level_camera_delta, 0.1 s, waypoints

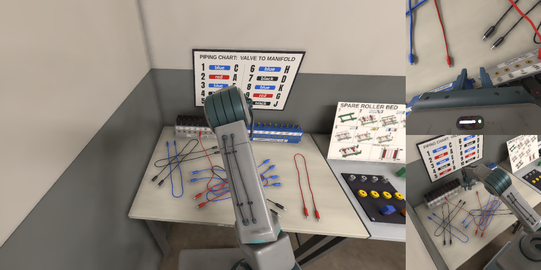R 156 609 676, 8 98 18, -90 0 44, 30. Base. Camera 706, 0 66 75, 100 0 0

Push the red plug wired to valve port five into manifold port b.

R561515478500507500500 B500500500
